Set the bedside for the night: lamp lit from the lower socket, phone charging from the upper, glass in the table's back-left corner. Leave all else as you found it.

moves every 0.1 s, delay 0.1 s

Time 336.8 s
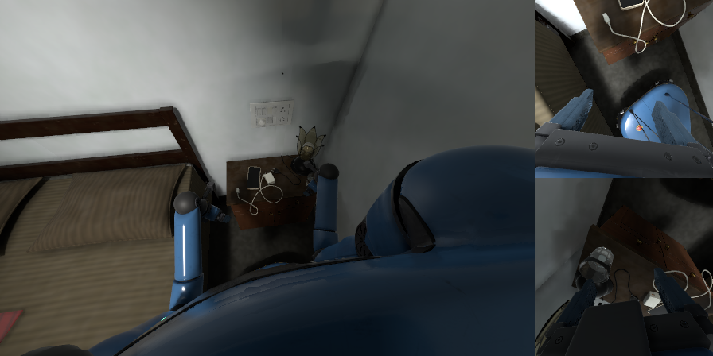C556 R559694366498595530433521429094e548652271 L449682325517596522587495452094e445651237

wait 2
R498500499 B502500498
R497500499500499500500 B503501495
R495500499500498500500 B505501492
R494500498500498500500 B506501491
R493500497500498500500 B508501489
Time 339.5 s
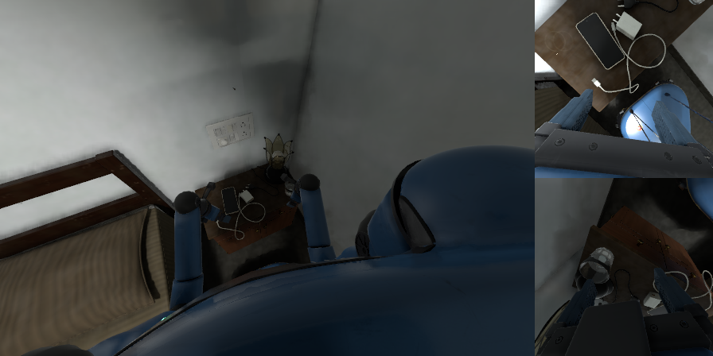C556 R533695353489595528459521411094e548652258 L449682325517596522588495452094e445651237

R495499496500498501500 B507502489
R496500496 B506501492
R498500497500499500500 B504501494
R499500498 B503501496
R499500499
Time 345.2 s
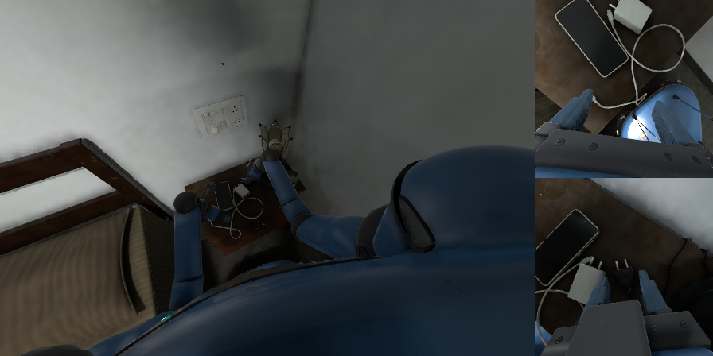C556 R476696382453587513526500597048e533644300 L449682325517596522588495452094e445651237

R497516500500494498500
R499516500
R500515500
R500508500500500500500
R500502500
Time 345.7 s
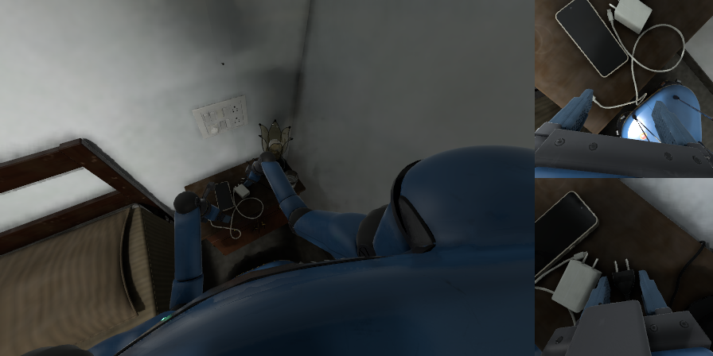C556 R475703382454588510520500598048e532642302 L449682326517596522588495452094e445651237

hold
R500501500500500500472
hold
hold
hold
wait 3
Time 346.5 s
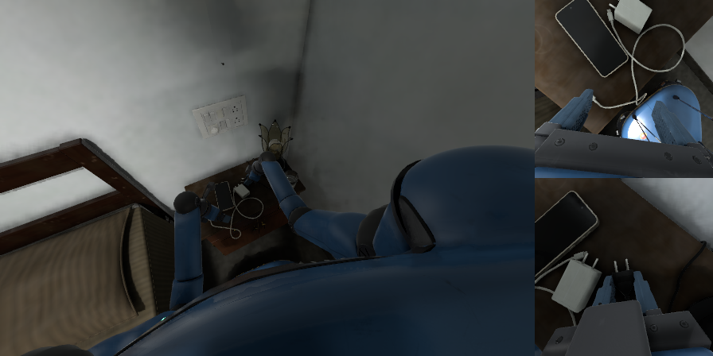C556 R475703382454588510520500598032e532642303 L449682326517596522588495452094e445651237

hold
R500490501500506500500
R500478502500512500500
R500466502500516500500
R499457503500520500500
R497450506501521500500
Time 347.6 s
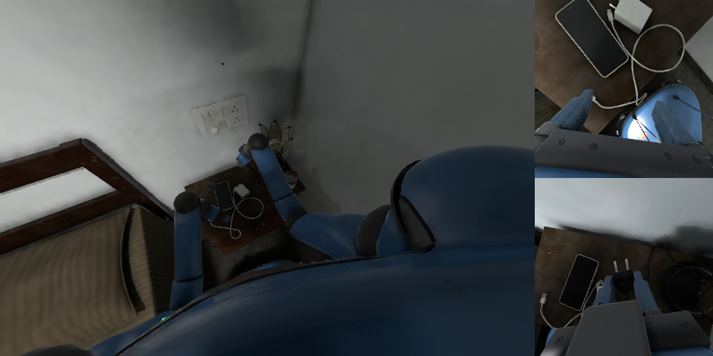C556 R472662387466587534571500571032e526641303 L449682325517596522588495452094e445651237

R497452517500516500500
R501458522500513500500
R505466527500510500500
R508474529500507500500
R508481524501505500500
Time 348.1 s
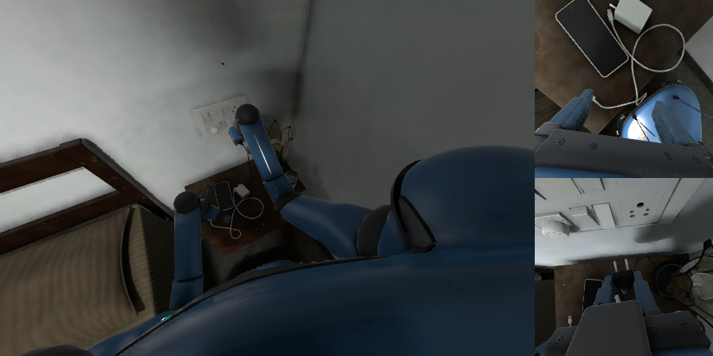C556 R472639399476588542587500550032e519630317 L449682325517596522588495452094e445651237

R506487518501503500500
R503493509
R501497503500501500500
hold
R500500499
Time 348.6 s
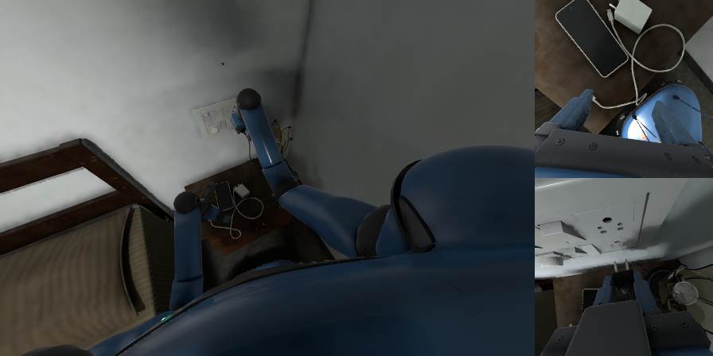C556 R475634406478587543589500546032e518627321 L449682325517596522588495452094e445651237

hold
hold
hold
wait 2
R498500504500501500500
R496500508500502500500
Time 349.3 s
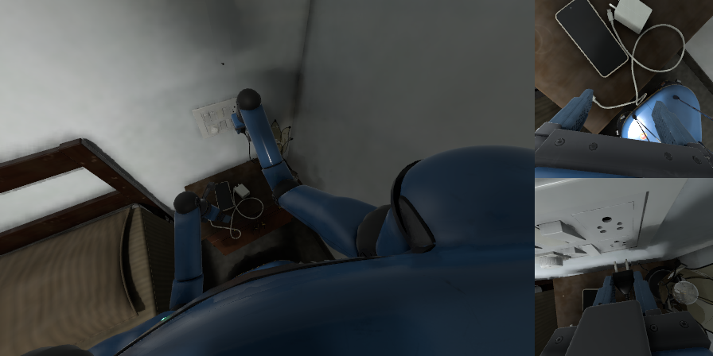C556 R474635406478587543589500546032e518627321 L449682326517596522588495452094e445651237

R495499509
R496499509
R496499508
R497500506
R497499506
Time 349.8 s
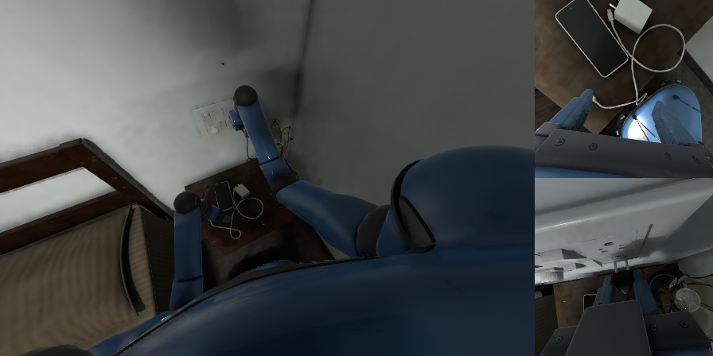C556 R472635411479587544589500545032e516623324 L449682325517596522588495452094e445651237

R497499507
R496500507
R496500508
R495499509
R495499509
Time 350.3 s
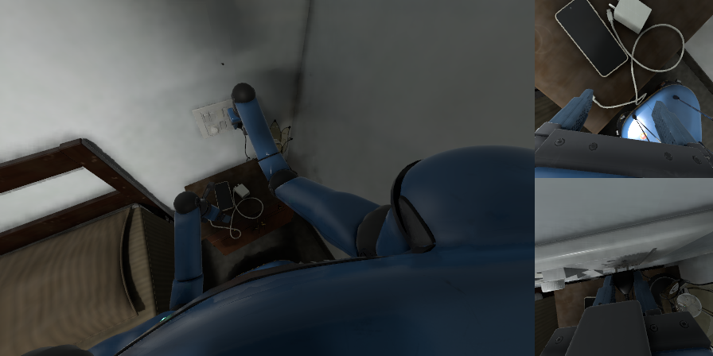C556 R470635414479588543589500545032e515620326 L449682326517596522588496452094e445651237

R495500510
R494500511
R495500511
R496500508
R499500503
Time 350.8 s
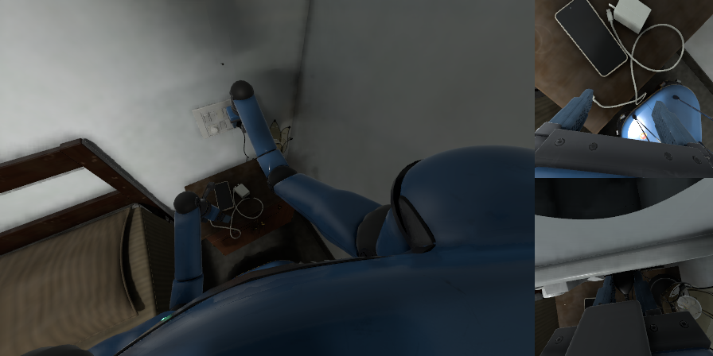C556 R469635416480589542589500545032e514619328 L449682326517596522588496452094e445651238

R500500499
R502500497
R502500495
R502500494
hold
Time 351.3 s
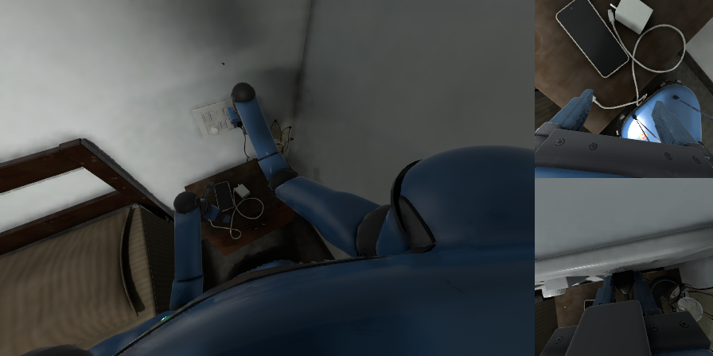C557 R470635414478587545590499544032e516621325 L450682325517596522588495452094e445651236

hold
R501500497499500500500
R500500499500500500511
hold
hold
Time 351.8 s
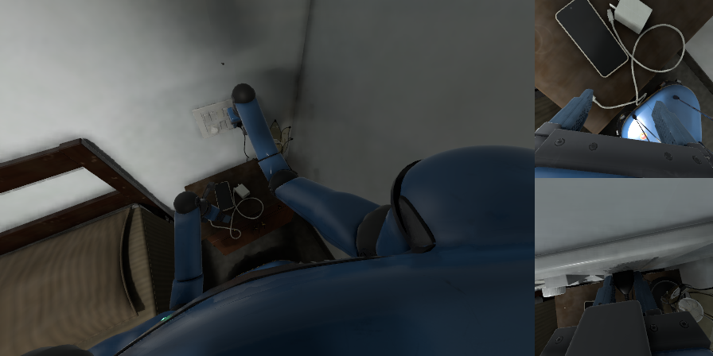C556 R470635415478586545590499545040e515621325 L449682326517596522588495452094e445651237

hold
hold
hold
R501493497501500500500
R502486493501499501460
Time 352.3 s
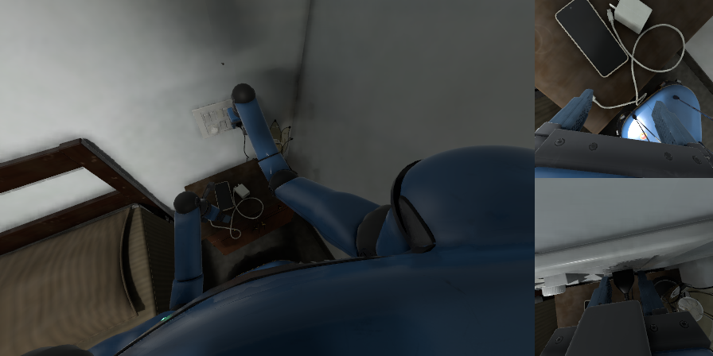C556 R470634414478586546590499544043e515621325 L449682325517596522588495452094e445651237

R498486489501499501460
R492489487502500501460
R486495486502500501500
R484503487501499501500
R486511490501499501500
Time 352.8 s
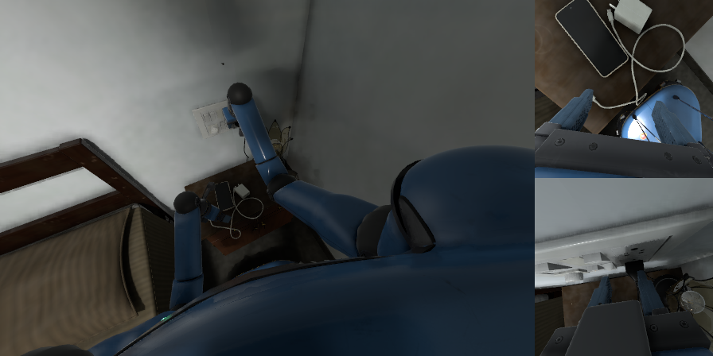C556 R465630407476585548589500546043e513624322 L449682326517596522588495452094e445651237

R490516495502500501500
R494518500
R496516504500500500472
R496509507
R496503508
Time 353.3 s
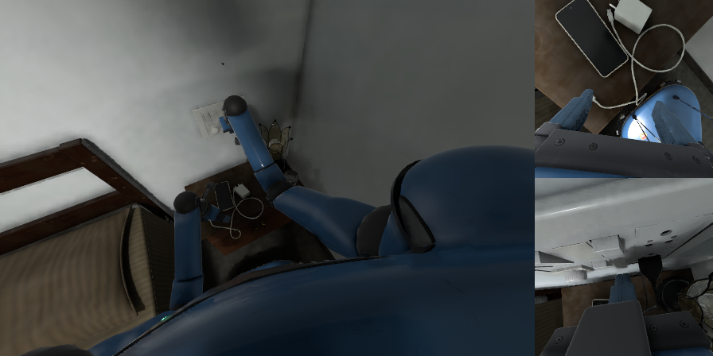C556 R461638408475584549589500546000e513626319 L449682325517596522588495452094e445651237

R497500508
R498500506
hold
hold
hold
R501500489
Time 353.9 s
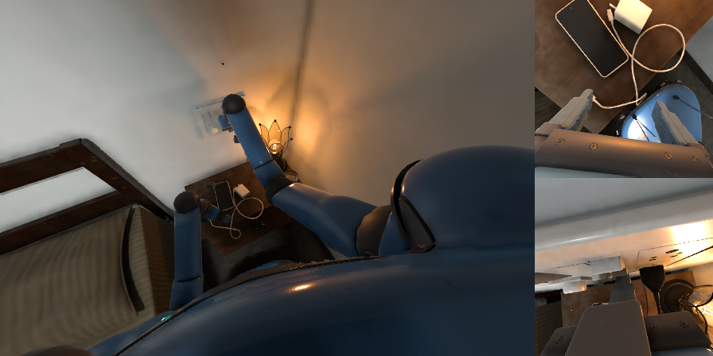C556 R460638410475584549589500546000e512624321 L449682325517596522588495452094e445651237

R503500477500500500510
R506503467500499500507
R507508461500498500517
R508520459500496500500
R509532460501494501533
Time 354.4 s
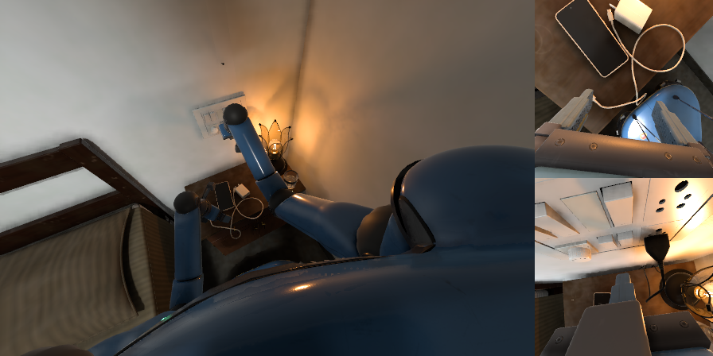C556 R463641395474583549588500548004e517635308 L449682326517596522587495452094e445651237

R510540461501492501500
R510542462501491500540
R510543463500491500534
R510544465500491501531
R508546469501492501500
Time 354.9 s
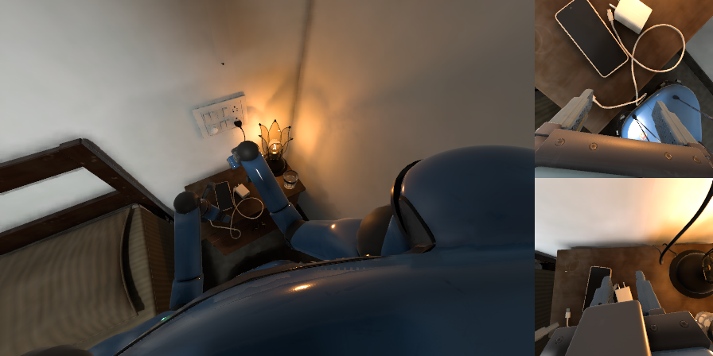C556 R468663374466583545579500561052e532648286 L449682326517596522587495452094e445651237

R507547474501494501504
R505547483500496500500
R502544492500498500500
R501535496
R500523499
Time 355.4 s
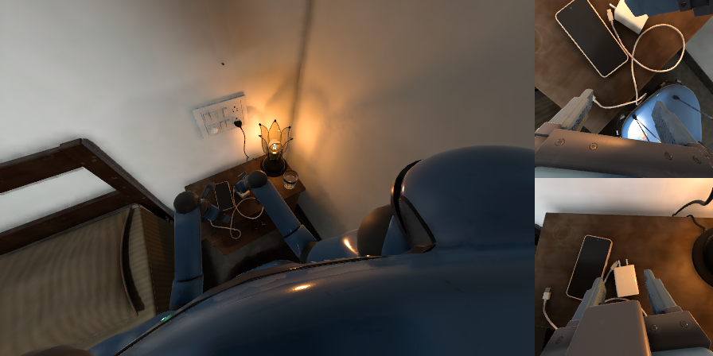C556 R470688364461582543574500567064e540651275 L449682326517596522588495452094e445651237

R500511500
hold
R501500499
hold
R499501501
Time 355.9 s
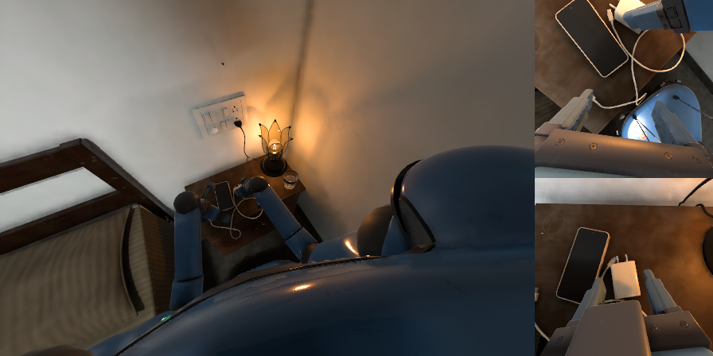C556 R471693364461582543574500567064e540651274 L449682325517596522588495452094e445651237

R496505504
R494511507
R494514506
R496514504
R498513502
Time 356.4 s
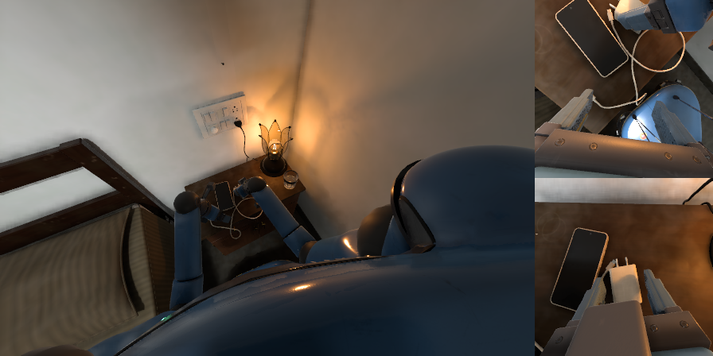C556 R468698366461582543574500567064e538651277 L449682325517596522588495452094e445651237

R500510500
R500505500
R500502500
hold
R501500500500499500470
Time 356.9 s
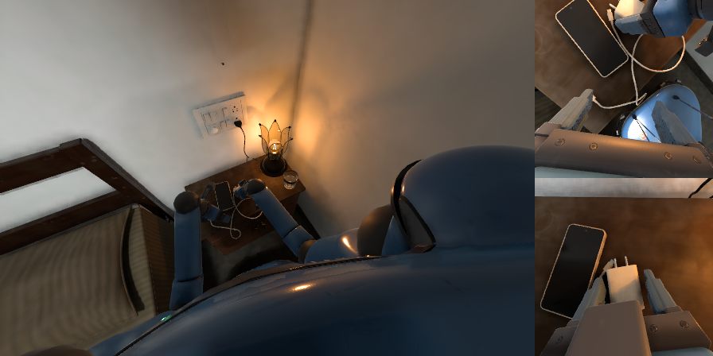C556 R468701367461582543574500567064e538651277 L449682325517596522588495452094e445651237

hold
hold
hold
hold
hold
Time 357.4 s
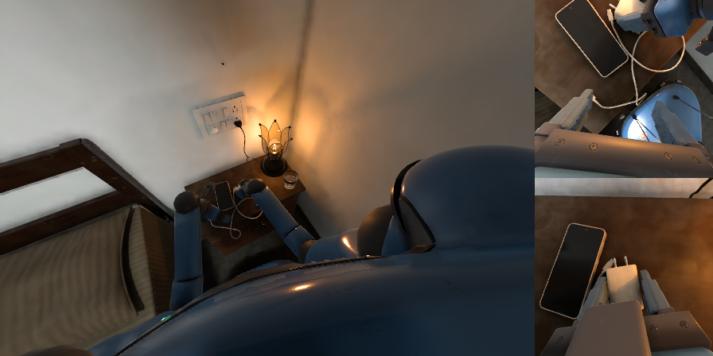C556 R468701367461582542573500568047e538651277 L449682325517596522588495452094e445651237

hold
hold
R500487500500501500500
R500473500500502500500
R500461502500502500500
R501453504500503500500
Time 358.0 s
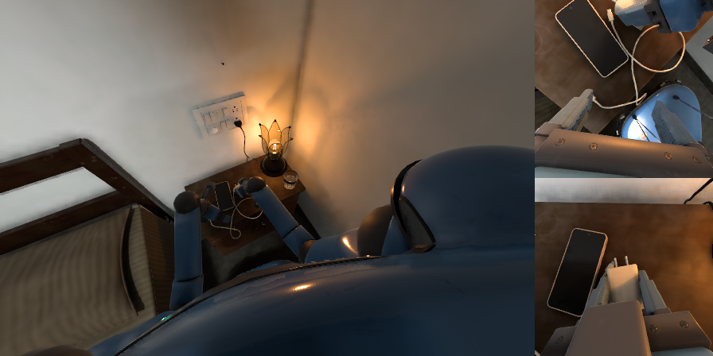C556 R468694367462582543575500566047e538651277 L449682325517596522588495452094e445651237

R502447509500504500500
R502443514500505500500
R503441516500506500500
R504440517500506500500
R504440518500506500500
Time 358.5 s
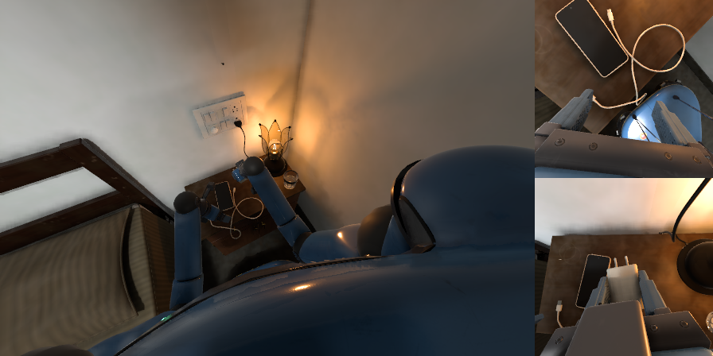C556 R470664373465581547580500560047e531648287 L449682325517596522588495452094e445651237

R504440518500506500500
R504441518500505500500
R504444520500505500500
R505450525500505500500
R506458529500505500500
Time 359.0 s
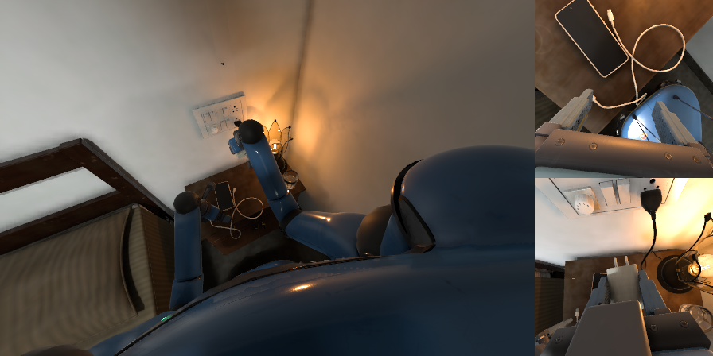C556 R472632383470581550586500551047e520637307 L449682325517596522588495452094e445651237

R506472535500504500500
R506486538501503500500
R506494533
R504497524
R502498512
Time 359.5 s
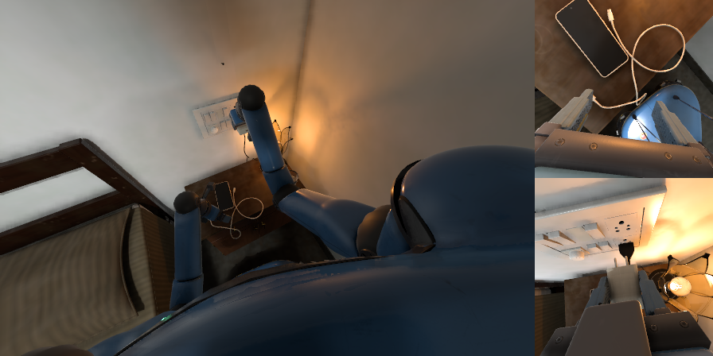C556 R476622401473581551589500546047e519628320 L449682325517596522588495452094e445651237

hold
R500499499500501500500
hold
R500500500
R500500501
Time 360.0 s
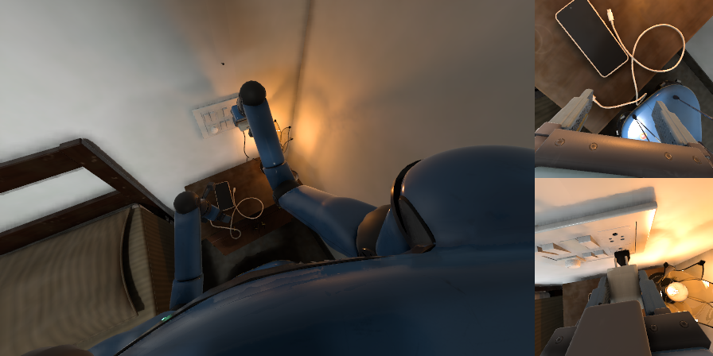C556 R476621403474581552589500545047e518627320 L449682325517596522588495452094e445651237

R497497505
R495493509
R494495510
R495498509
R496499507
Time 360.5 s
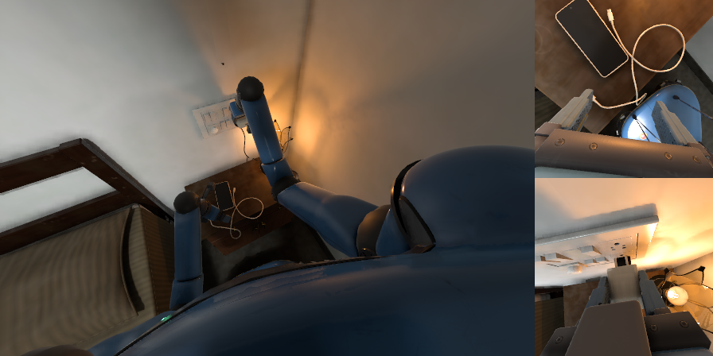C556 R474620407474581552589500546047e517624323 L449682325517596522588495452094e445651237

R497499506
R497499506
R497499506
R496500507
R496500508
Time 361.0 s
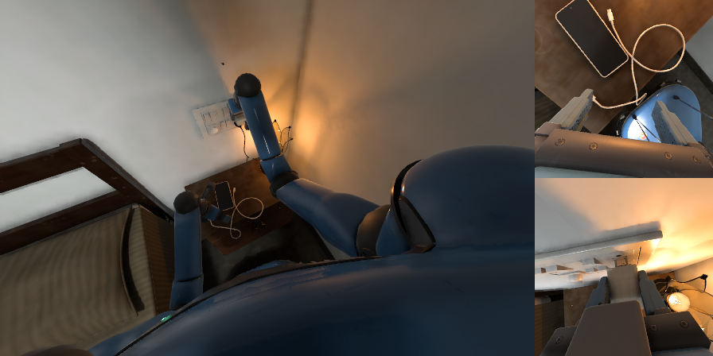C556 R472620411474582551589500546047e516622325 L449682326517596522588495452094e445651237

R495500509
R495500509
R495500509
R494500511
hold
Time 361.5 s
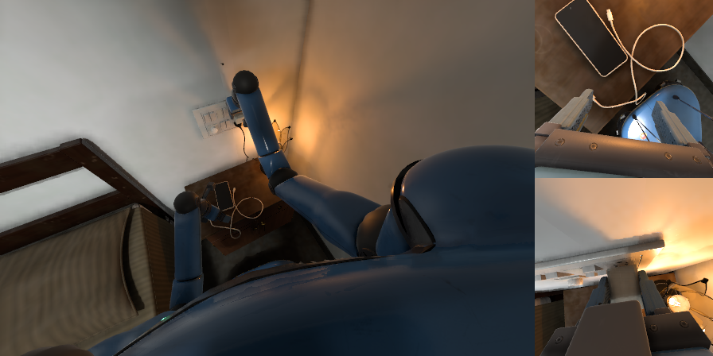C556 R470620414474583550589500546047e514619328 L449682326517596523588496452094e445651238

hold
R498500503
R500500499
R502500496
R502500494
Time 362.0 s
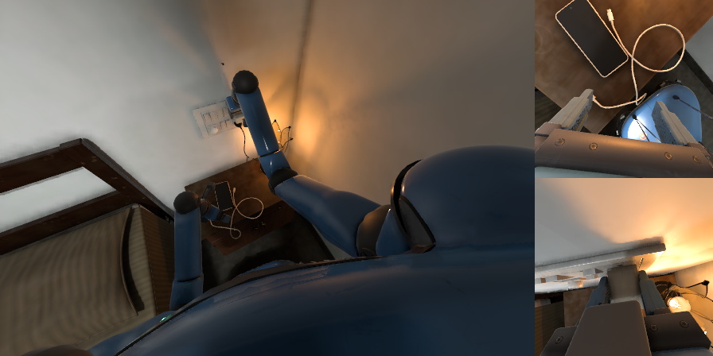C556 R471620413474582552589500545047e515621326 L449682325517596522588495452094e445651237

R502499494
hold
hold
R501499496500499500500
R500500498500499500512
hold
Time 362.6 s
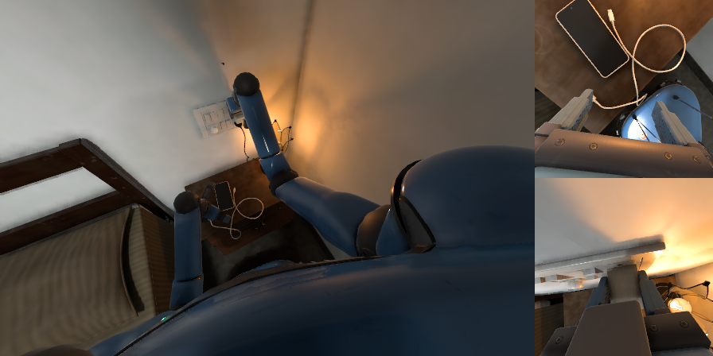C557 R471620413473580553589500545047e516621325 L449682325517596522588495452094e445651236

hold
R501500498
R501500498500500500500
hold
hold
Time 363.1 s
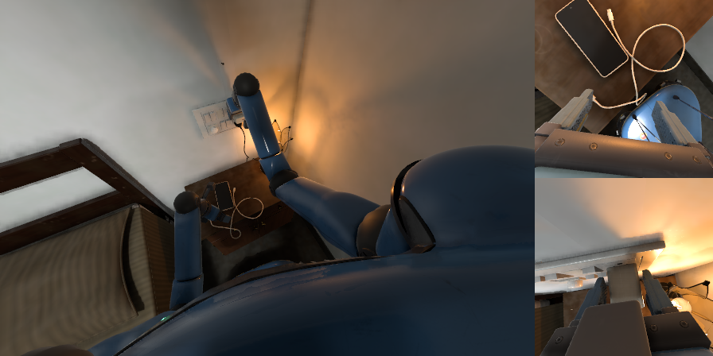C556 R471620413473580553589500545059e516621325 L449682326517596522588495452094e445651237

hold
R504492492 L497500503500502499500
R509485482 L494500506501505499500
R510483473 L491501509501508499500
R507487466500502500500 L488501512501510498500
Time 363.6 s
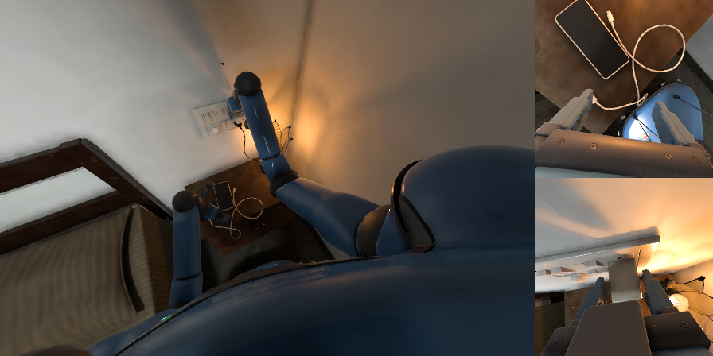C556 R473616408473580553589500545059e516623324 L448682327519596522585495447094e444651240

R497501458501506500500 L485502515502511497500
R487517451501509500497 L483502517502511496500
R482530451501511500500 L481502519502511495500
R482539456502512500500 L480502520502511495500
R485548466502512500500 L480503521503511495500
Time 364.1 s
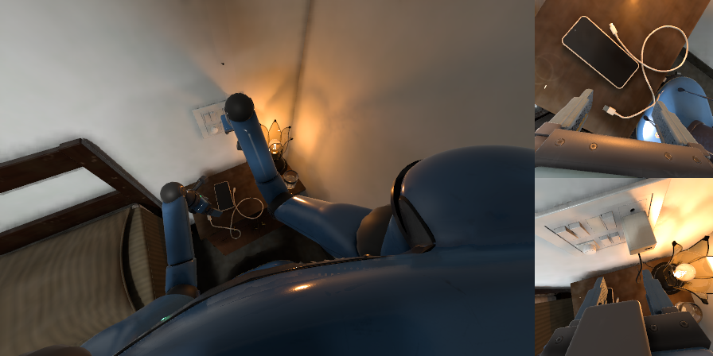C556 R469623384481579559595499532059e514636304 L439684337531593519571491430094e439648252

R488554475502512501482 L479502521503511495500
R490558482502511501500 L479502521503511495500
R491559485502511501490 L480502521503511495500
R492559486502511501500 L480502521504511495500
R492560487502511500493 L480502520504511495500
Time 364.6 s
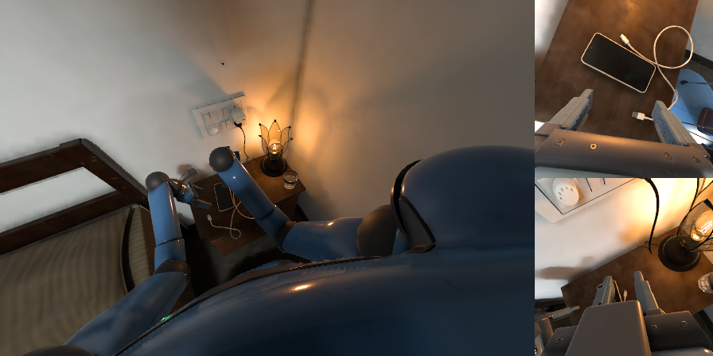C556 R462654372494576565600500510032e521645287 L427685348544588516553488416094e430641267

R492559487502511500500 L481502518504510495500
R492558488502509501500 L484502517505509496500
R495555492501506501500 L486501514505508497500
R498550495500504501500 L489500510504508498500
R499539497 L492500508502505499500
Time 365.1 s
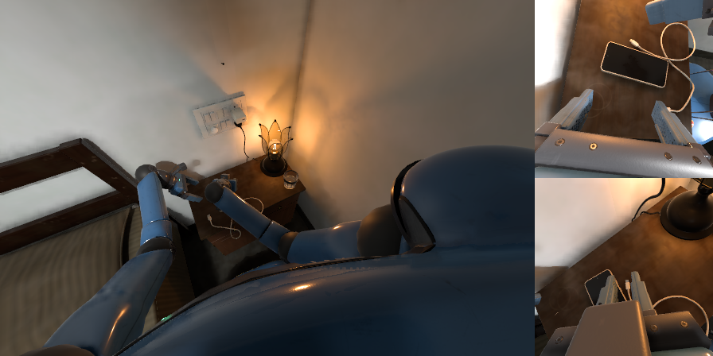C556 R459686367505574567600500493025e522647282 L419686358555583514536492407094e421631279

R500526499500500500497 L495500505501503499500
R500513500500500500497 L497500502
R500503500500500500497
hold
hold
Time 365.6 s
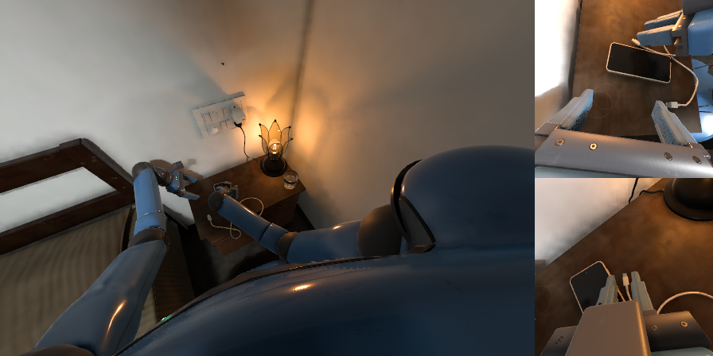C556 R458696366505574567600500492023e521646282 L416686360556582513532493405094e419629281

hold
hold
R501503506500499500500
R502507511500499500496
R502510511
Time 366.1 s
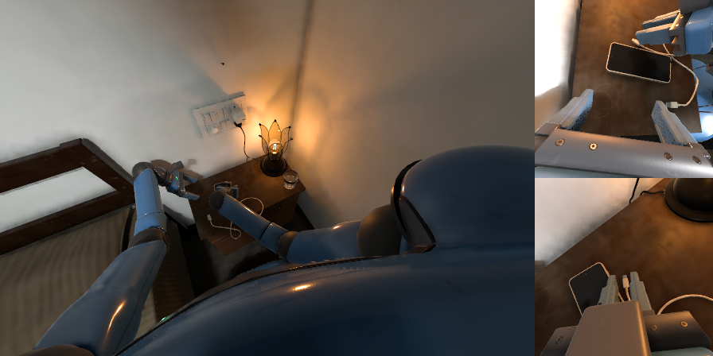C556 R459697369505574567600500493018e521646283 L416686360556582513532493405094e419629281

R502512508
R501511504
R500509500
R501506495
R502503493
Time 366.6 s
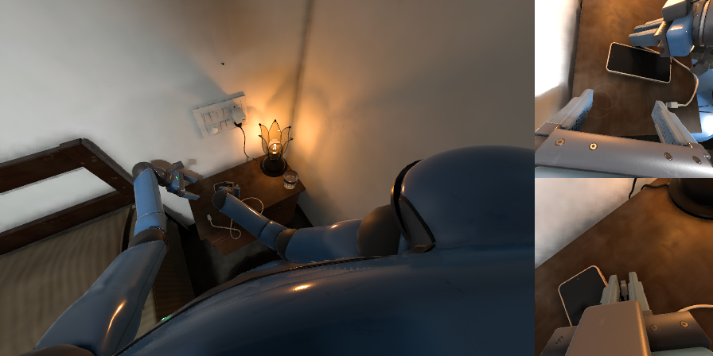C556 R459703370505574567600500493018e520646284 L416686360556582513532493405094e419629281

R502501495
hold
hold
R501501499499500500482
hold
hold
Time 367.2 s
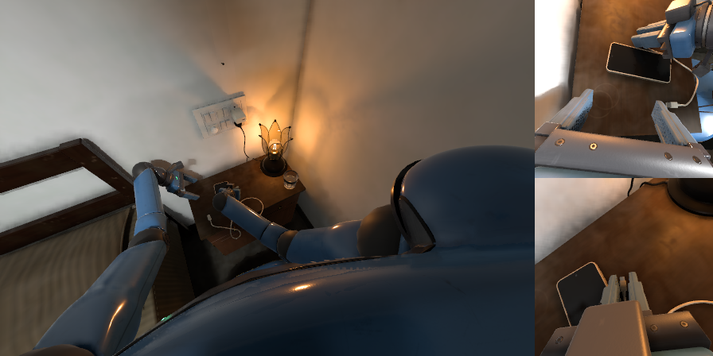C556 R460703369504574567600500493018e521646284 L416686360556582513532493405094e419629281

hold
hold
hold
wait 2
R500492498500499500500 L511502504
R501482495500498500500 L522505508
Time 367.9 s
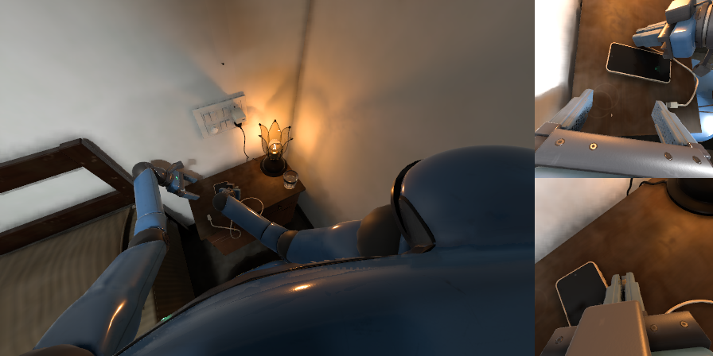C556 R460702369505574567600500493010e522646283 L417686360556582513532493405094e420629281

R500479487500495500500 L529506510
R498483477500491500500 L531506510
R497490468501489500500 L531506511
R495497463501487500500 L531506511
R494500461500486500500 L530507510
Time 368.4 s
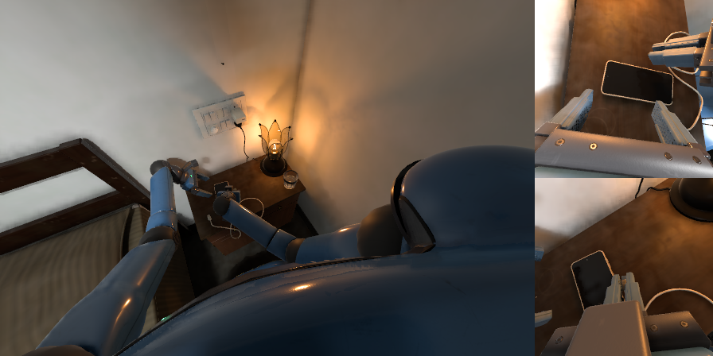C556 R459694357494574567600500508010e531650274 L433690365556582512532493405094e427629284

R494500461500486500500 L527509509501499500500
R494501462500486500500 L520513508
R495503464500487500500 L513518505
R495508473500490500500 L506518502
R495514483500493500500 L502517499
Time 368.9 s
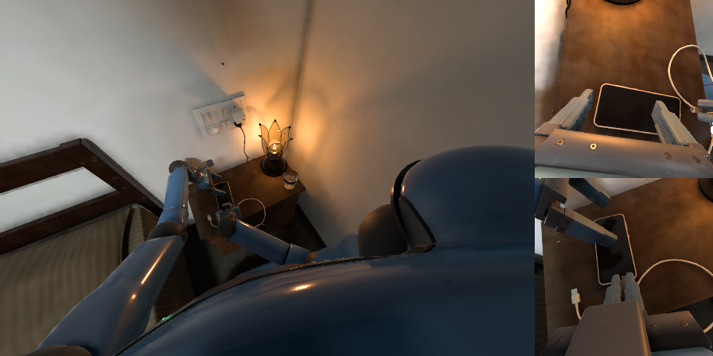C556 R456695336478573564594500533010e543652267 L445698369556582513532493406094e431627287

R497516494 L501510498500500500500
R499515501 L501504496
R499509502 L501504496
L501506498
L500507498
